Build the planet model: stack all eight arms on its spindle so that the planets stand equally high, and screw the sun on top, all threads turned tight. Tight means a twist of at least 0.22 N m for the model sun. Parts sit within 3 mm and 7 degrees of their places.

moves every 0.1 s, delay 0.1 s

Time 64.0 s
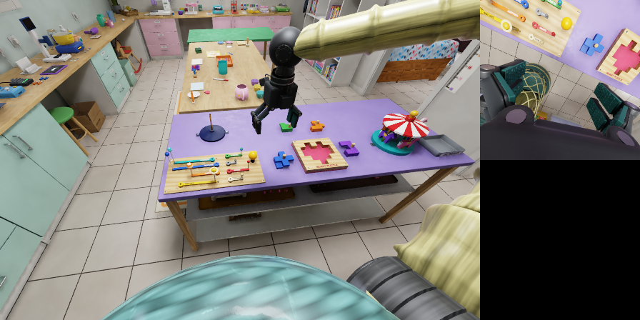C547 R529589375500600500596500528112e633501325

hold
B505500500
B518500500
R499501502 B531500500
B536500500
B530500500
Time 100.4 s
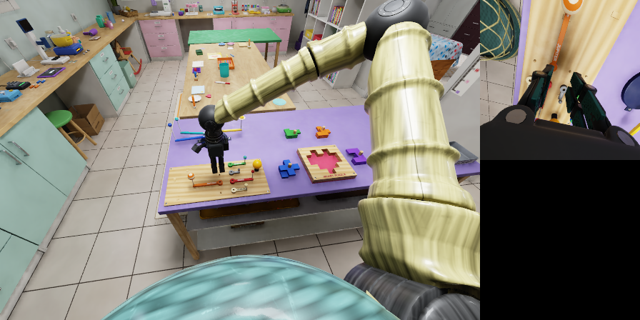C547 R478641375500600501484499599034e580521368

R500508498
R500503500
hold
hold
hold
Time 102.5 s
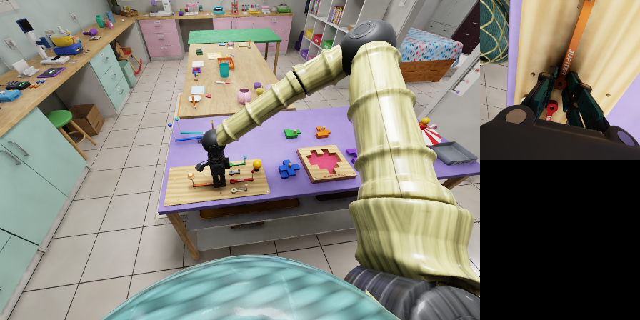C547 R478660372500600500486500599021e574531373

R500488500
R500475503
R498465513500499500500e511485492
R495463525500497500500e510488493
R492470539500495500500e504496497
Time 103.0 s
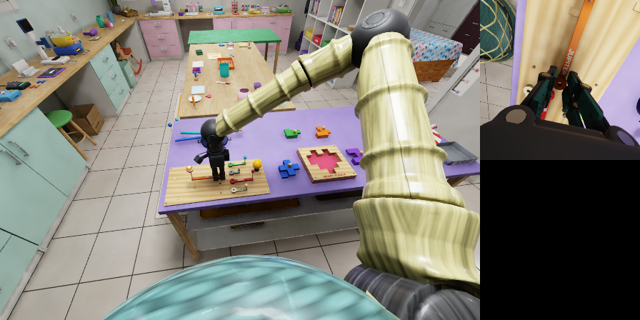C547 R477647378500600500484500599021e578524370

R491478548500495500500e499502501
R490483551500495500500e495506504
R490483551501494500500e492506504
R490483551501494500500e490506504
R491484550501495500500e488507505
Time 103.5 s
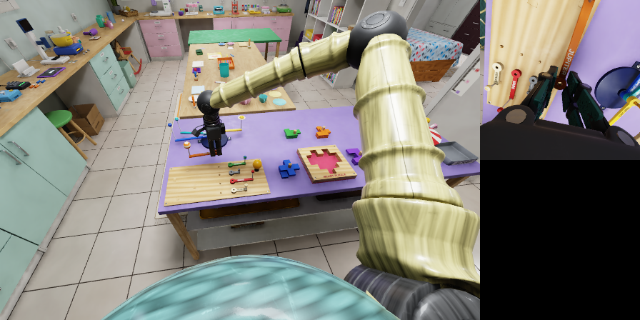C547 R472637405500600499473501596021e575527371

R490483550501495500500e485507505
R490483551501494500500e482509506
R490483551501494500500e481510506
R490483550501495500500e478509506
R491484549501495500500e476511506
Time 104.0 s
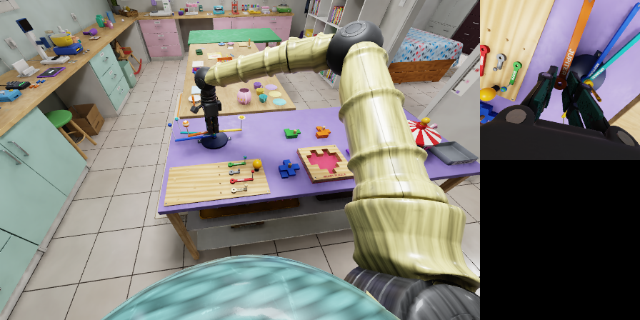C547 R467628432500600499464501593021e565533374

R491485546501495500500
R493491536501496500500
R495498523501497500500
R497502512
R499504504
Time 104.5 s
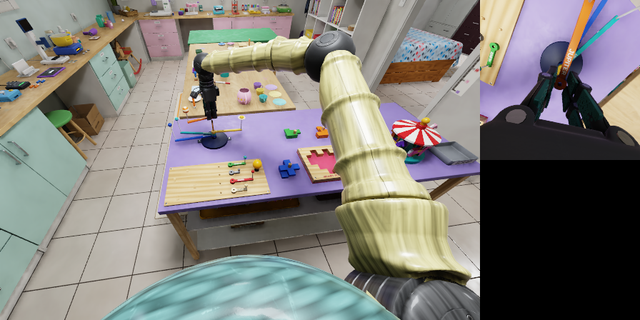C547 R464624449500600499458501591021e555537376

R500504500
hold
hold
hold
R500505499
R500511499
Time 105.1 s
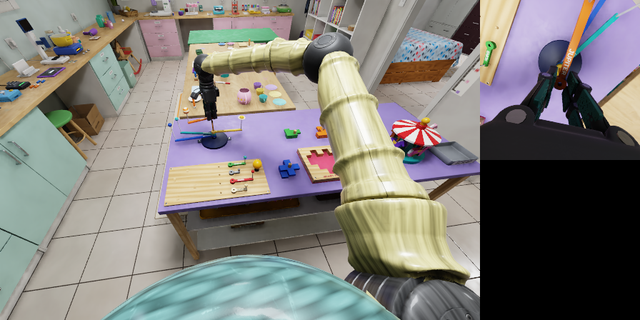C547 R464626449500600500458500591021e555538377

R500514500
R500514500e501509502
R499519499e500513503
R499526499
R500529499
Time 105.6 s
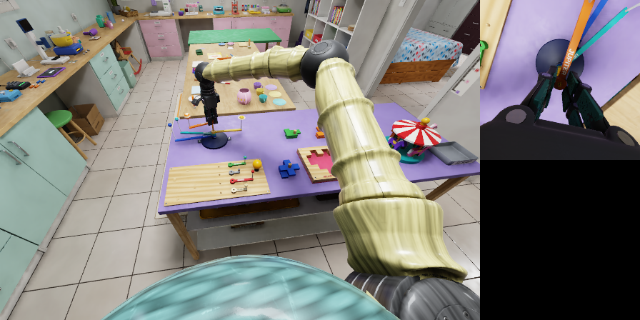C547 R464636449500600500458500591021e554543378

R500527499
R499521499501500500500
R499513499501500500513
R500506499
hold
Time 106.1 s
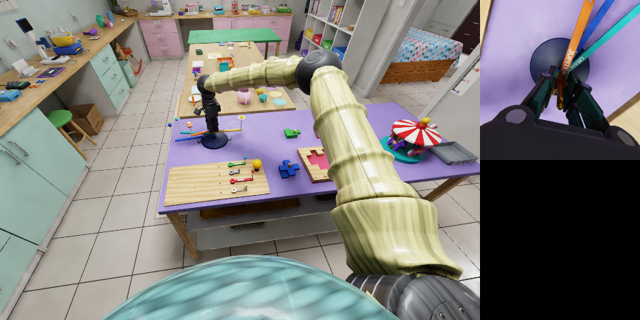C547 R464645449500600500458500591033e553547379

hold
hold
hold
R499488499e504497499
R499476499
R500462500
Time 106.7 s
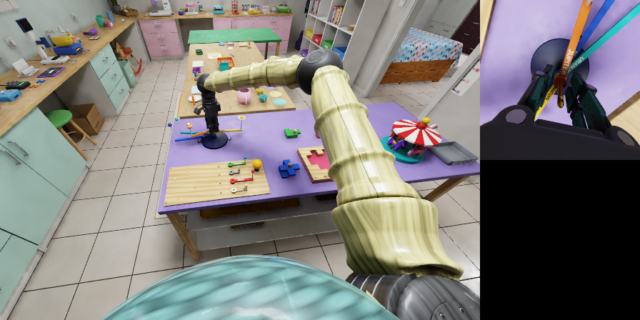C547 R464641448500600501458499591034e554545378

R501455499
R502451493e510475494
R506455484e517476493
R511470472499503500500
R515488460499506500500
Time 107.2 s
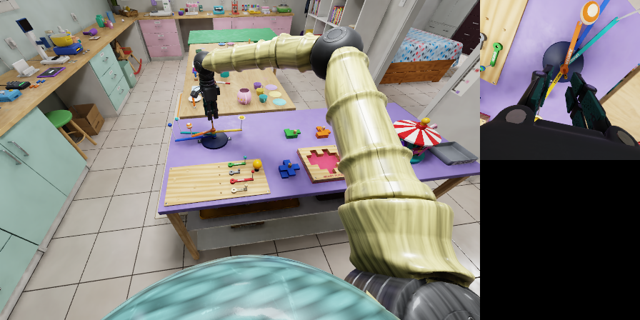C547 R467619442500600501459499591034e561531374

R517503454499506500500e534484491
R517513454499506500500e532491492
R517518454499506500500e528493493
R517518454499505500500e526493492
R517517454499505500500e525494492
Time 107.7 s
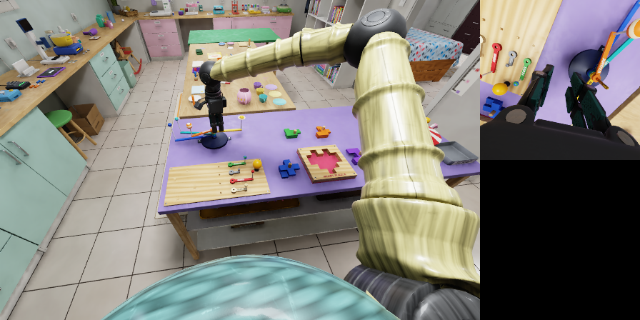C547 R476624418500600501469499595034e578525370

R517518453499505500500e523496493
R517517454499505500500e521495493
R517517455499506500500e519496493
R517517455500506499500e517497493
R517517455500505499500e516498494
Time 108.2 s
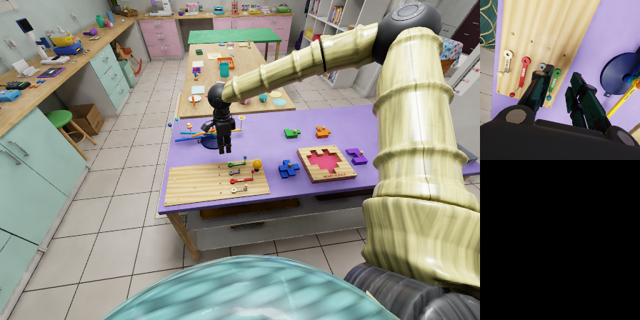C547 R485633393500600501479499598034e589522366

R516517455499505500500e514499495
R515516460499505500500e512498495
R511516471499503500500e506502498
R505516484e501505502
R502513494499501500500e498506503
